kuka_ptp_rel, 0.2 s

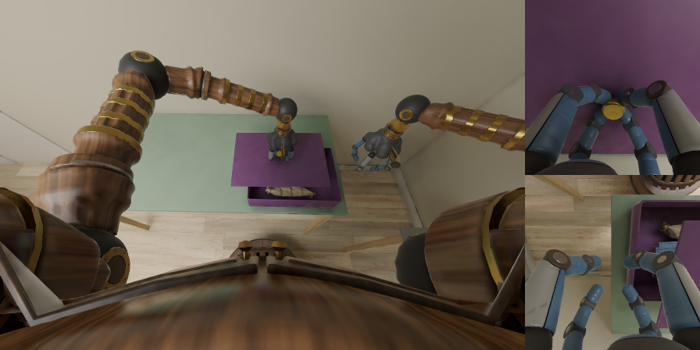R joints 80 92 -109 120 84 -74 -4, 507 -454 1056, -5 0 -100, 72 70 -4, 56, tips 0 -38 179, 38 0 179, 0 38 179, -38 0 179. L joints 12 88 -113 98 84 -67 42, 589 -89 994, 0 -2 -100, -70 72 -1, 16, tips 0 19 174, 17 1 173, 0 -17 173, -18 1 174. Torso joints 490. Base. Head 0 62. Camera 102 -4 1715, 46 0 -89, 0 -100 0

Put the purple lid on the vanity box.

L: PTP_REL {A1 -1.63, A2 -0.57, A3 0.36, A4 -0.31, A5 -0.44, A6 -0.43, A7 1.49}
L: GRIP(1.7)
